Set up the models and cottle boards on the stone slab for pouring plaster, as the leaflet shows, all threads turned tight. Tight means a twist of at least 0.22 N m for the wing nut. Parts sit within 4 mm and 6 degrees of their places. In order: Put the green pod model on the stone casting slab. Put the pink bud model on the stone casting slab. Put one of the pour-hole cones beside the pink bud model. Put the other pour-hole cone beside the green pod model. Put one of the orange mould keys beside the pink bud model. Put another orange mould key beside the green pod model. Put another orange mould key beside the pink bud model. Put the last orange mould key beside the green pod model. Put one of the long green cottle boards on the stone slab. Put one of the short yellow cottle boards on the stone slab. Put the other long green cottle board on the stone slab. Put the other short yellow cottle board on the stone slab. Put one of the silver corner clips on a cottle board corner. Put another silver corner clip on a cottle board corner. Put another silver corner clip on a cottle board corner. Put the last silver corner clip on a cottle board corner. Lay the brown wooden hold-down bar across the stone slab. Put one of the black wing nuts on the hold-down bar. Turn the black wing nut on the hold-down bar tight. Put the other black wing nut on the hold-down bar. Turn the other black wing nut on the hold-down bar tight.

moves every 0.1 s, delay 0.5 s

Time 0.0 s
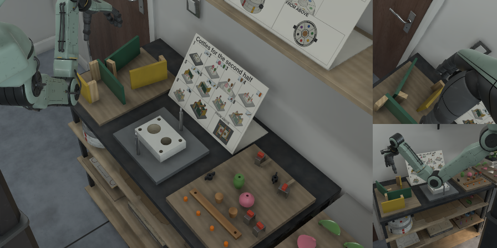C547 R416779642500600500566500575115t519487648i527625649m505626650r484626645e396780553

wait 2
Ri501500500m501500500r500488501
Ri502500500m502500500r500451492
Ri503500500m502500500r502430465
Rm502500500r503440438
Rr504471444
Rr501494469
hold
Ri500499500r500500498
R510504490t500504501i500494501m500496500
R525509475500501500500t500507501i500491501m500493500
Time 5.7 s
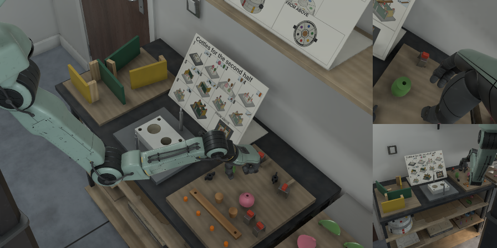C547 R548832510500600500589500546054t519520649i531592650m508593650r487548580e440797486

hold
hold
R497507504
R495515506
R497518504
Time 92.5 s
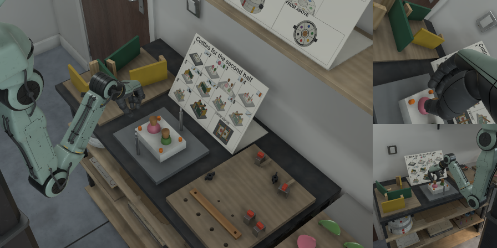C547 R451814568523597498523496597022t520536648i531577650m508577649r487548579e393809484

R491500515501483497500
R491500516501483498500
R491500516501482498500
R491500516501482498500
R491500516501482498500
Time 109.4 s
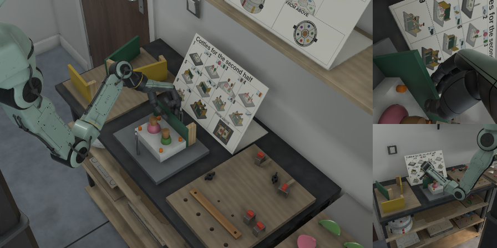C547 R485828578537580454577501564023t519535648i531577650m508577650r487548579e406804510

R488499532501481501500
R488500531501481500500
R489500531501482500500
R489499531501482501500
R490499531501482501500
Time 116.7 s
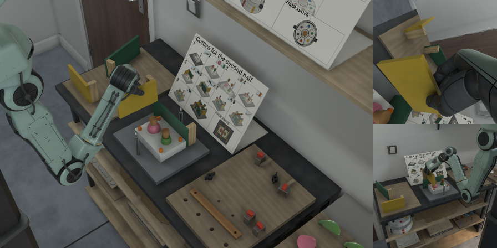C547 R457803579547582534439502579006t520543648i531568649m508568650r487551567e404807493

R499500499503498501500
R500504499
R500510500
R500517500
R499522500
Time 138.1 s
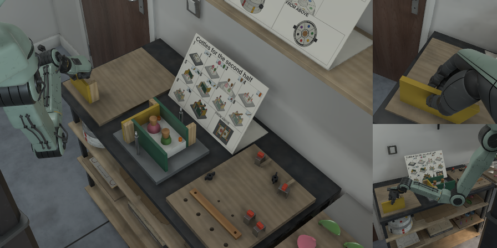C547 R386834635480594527580500559006t519544648i530568650m508569649r487549572e387803516

R504449497500501500500
R512451491499505500500
R521456483499510500500
R530467475499514500500
R537478470499515500500
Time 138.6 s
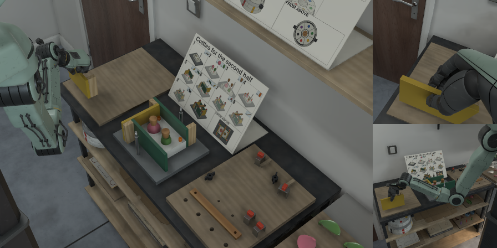C547 R386824635480594528580500559006t519544648i530569650m508569650r487550569e387802518

R541487467499515500500
R542493466499516500500
R542498466499517500500
R542500466499518500500
R542500466499518500500
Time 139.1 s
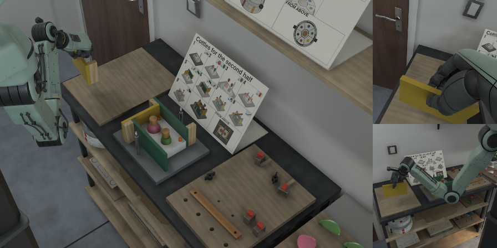C547 R395800628483594530588500547006t519544648i530569650m508569650r487551567e387799525

R542500466499518499500
R540500468501518499500
R536500470502517499500
R536500470502516498500
R537500470502516498500
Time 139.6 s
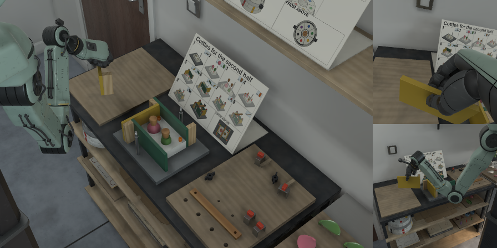C547 R418796610492594534598501518006t519544648i530569650m508569650r487551567e392802518

R536500470503516498500
R535501471503516498500
R536500470503517498500
R538500469501517499500
R540500468500517500500
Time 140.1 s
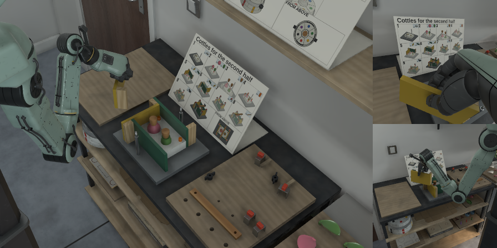C547 R440796593504593538599501486006t519544648i530569650m508569650r487551567e397804511

R541499468500517500500
R542500467499517500500
R542500467499517500500
R542499467500516499500
R541500468500515499500
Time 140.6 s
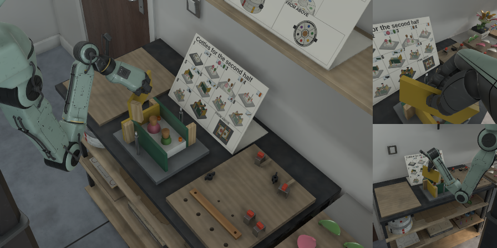C547 R461796576518590539590501457006t519544648i530569650m508569650r487551567e400806506

R536506472499513500500
R529512478498510501500
R517517488496505504500
R506519497495502507500t504529488i498483493r500501500
R500512500496501505500
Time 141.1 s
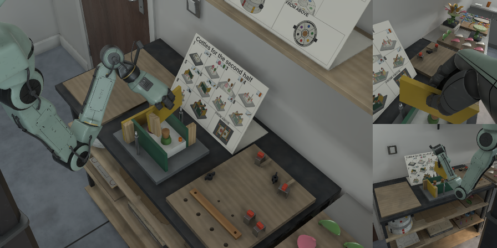C547 R485796558529590533573502431006t519544648i530569650m508569650r487551567e408804506

hold
hold
hold
hold
R500501499499501500500
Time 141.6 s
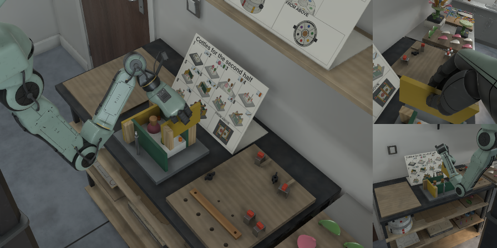C547 R498803548527593524562503421006t519544648i530569650m508569650r487551567e414803506

R500505500498503501500
R499509500497503501500
R499516500498502501500
R500522500499502501500
R500524500500501500500
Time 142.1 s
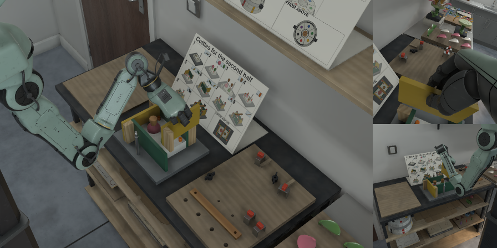C547 R498804548526594523561502421006t519544648i532568650m508569650r487552567e414803507

R499525500
R499525500
R498523500
R496521500
R495518501
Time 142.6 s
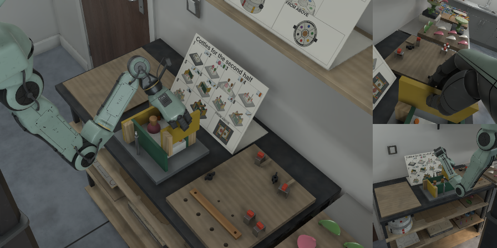C547 R498813548525595518557500418006t519544648i532568650m508569650r487552567e412804505

R496515501
R498511501
R499507500
R500505500
hold
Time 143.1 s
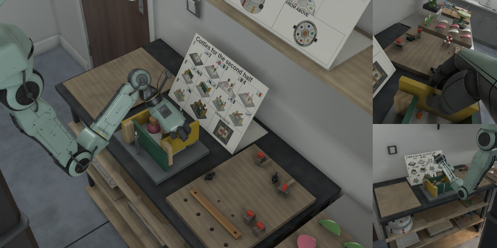C547 R497825548525595518557501418006t519544648i532568650m508569650r487552567e409805501

hold
hold
Rt502515495i498492497m499492497
Rt501500500i500499500m500499500
Rt500499500i500501500m500501500
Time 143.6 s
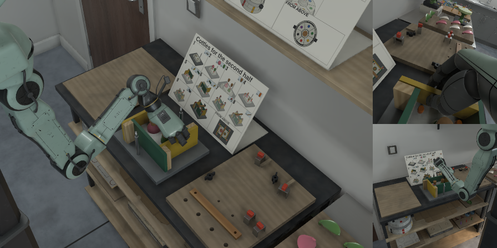C547 R496832549526595518558500418006t519544648i532568650m508569650r487552567e407806499

hold
Rt500500499i500501499m500501499
Ri500501500m500501500
Rt500496500i500506500m500505500r500500501
Rt500494500i499507500m500506500r500498505
Rr500497508
Rt500498500m500502500r500497508
R500497500r500499507
